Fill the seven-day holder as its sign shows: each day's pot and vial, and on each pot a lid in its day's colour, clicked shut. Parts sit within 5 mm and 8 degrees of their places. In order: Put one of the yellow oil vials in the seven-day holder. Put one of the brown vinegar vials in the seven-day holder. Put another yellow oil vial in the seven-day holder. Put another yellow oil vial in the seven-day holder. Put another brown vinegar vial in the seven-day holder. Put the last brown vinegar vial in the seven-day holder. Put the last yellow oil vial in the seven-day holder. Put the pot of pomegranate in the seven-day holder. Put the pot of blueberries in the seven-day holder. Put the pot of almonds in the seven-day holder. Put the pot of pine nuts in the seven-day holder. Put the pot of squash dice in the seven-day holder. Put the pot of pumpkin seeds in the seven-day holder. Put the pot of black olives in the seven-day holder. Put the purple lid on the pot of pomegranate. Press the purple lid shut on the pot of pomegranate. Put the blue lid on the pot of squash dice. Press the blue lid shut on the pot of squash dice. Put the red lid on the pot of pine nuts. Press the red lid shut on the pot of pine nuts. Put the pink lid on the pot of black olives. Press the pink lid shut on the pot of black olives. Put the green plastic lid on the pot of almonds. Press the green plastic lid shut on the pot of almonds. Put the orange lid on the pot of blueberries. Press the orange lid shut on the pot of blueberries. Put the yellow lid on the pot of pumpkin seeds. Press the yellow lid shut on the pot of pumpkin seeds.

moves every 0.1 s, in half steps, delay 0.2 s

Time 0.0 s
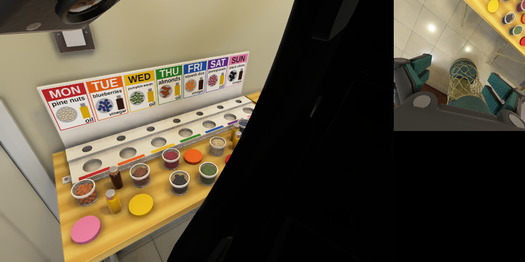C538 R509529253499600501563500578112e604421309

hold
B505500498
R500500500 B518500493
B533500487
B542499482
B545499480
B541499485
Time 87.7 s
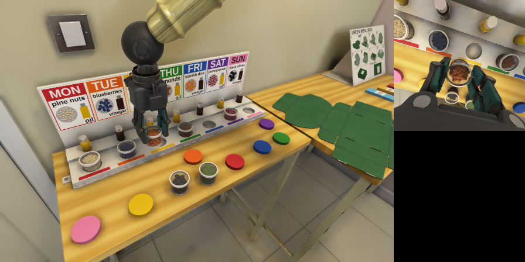C538 R474588363499600500584501554050e571462370

R581498575e573488541
R581500575e572492540
R581500575e573494539
R581506575e571500537
R578512572e567504536
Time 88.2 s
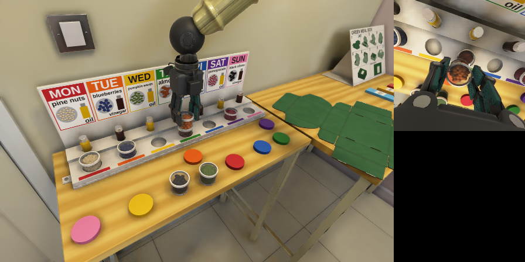C538 R499588387499600500584501554050e596458385

R567524563e553510531
R555534552e537516525
R531534531e518516516
R513526512
R503512503
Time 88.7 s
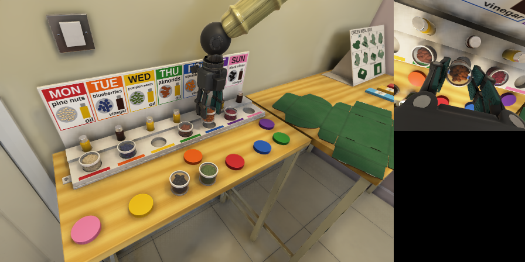C538 R515595402500600500584500554050e609462393

hold
hold
R500500500
R500502500
R500510497
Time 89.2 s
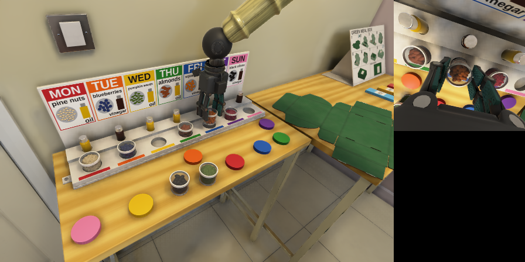C538 R516597403500600500584500554050e608462393

R501518496
R501524499
R500526500
R500520500
R499512499500500500518
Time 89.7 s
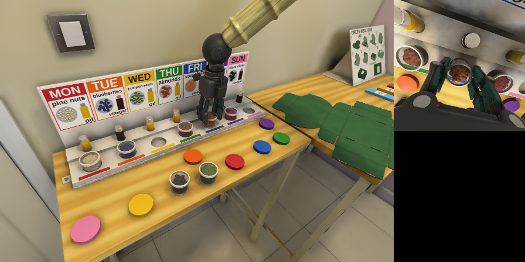C538 R516602403500600500584500554050e606464394

hold
hold
hold
R501500499
hold
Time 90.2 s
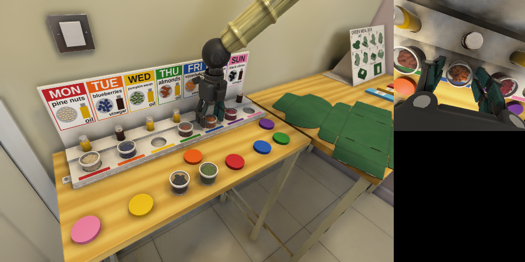C538 R516604403500600500584500554068e605465394

hold
hold
R499488499
R498474496e514492502
R499456483e518480495
R499446465
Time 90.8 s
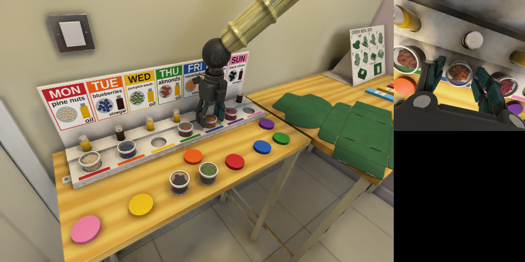C538 R516603403500600500584500554068e605464394

R495452434
R491466408
R492482398e475464462
R491492396e470470462
R494502398e462474458
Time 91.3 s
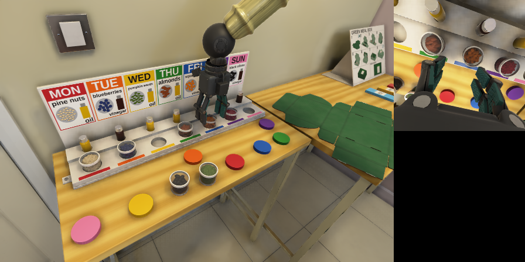C538 R515591386500600501584500554068e604453385

R494508396e456476453
R491510393e452478452
R493510397e451480450
R495514410e454486453
R495520425e457494461
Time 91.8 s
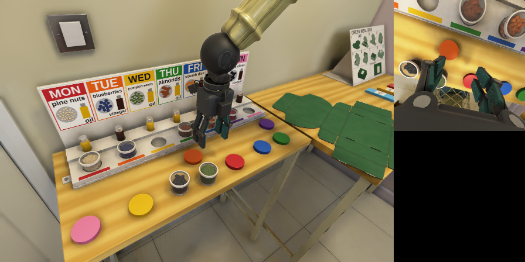C538 R513592357500600501584500554068e592446371

R496522453e468502476
R499520477e478506488
R500510492e490504499
Re497502503
R500500500
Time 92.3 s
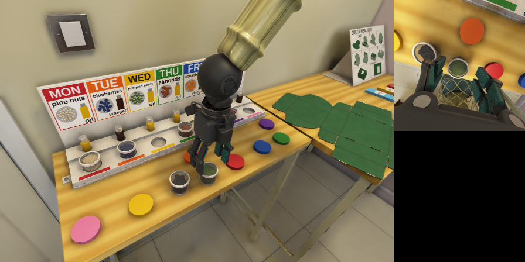C538 R512597343500600501584500554068e584445364

hold
R500502500
R500508500
R500518500
R499528499
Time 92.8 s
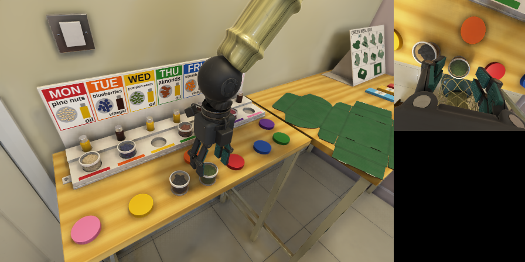C538 R512598343500600500584500554068e584445364

R499532499e479516497
R500524500e484512499
R500514500501500501480e490506499
R500506500e494502497
R501504499
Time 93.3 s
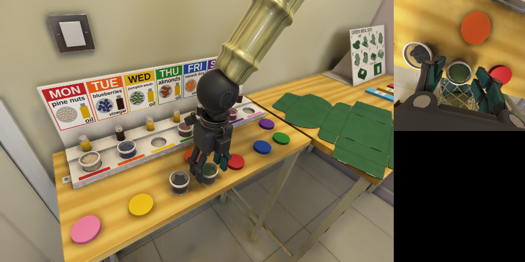C538 R512605343500600500584500554068e578449364

R500502500
R500502500500500500495
hold
hold
hold
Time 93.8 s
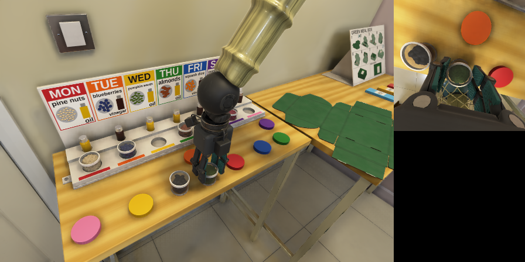C538 R512605343499600501584500554050e578449364

hold
R499492501
R493480505
R476470518
R457468534
R439472550e509526538
R425478562e499538540
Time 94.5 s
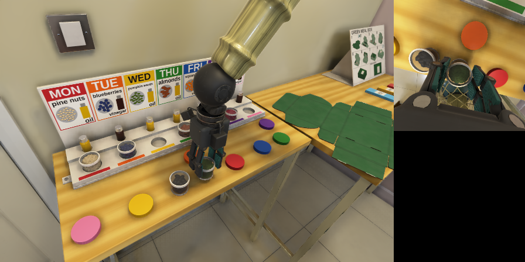C538 R507600347499600501584500554050e581449366

R421482567e490540532
R421482564e484538524
R420482562e478540518
R423486562e474542514
R432498558
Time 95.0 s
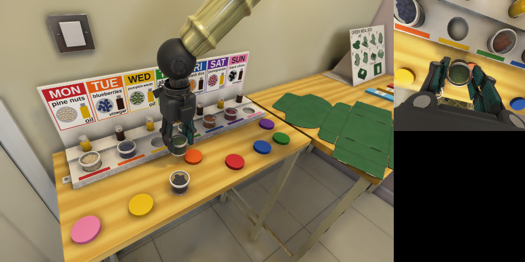C538 R488594363500600500584500554050e579458374

R444508547
R463516529
R482518511
R495512503
hold
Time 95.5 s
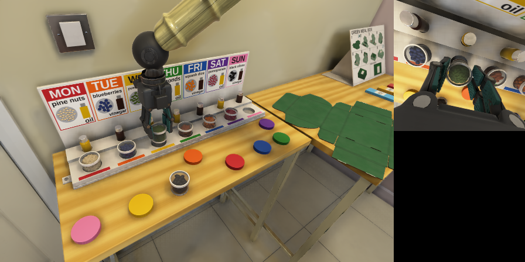C538 R473596375500600501584500554050e572469377

hold
hold
R501508499
R501518499499500499500
R501524499
R500524500e495516506
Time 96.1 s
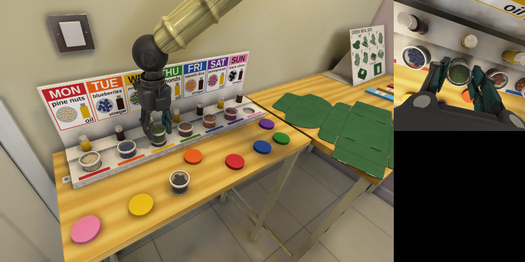C538 R473598375500600501584500554050e571471377

R499518499e496516507
R499512499500500500518e497508503
R500506500
hold
hold
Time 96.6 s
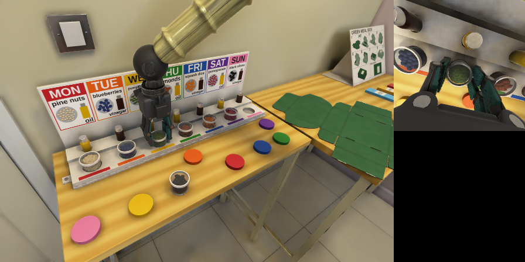C538 R473603375500600500584500554052e569474378

hold
hold
R500488500
R501478496
R509468481
R518464462
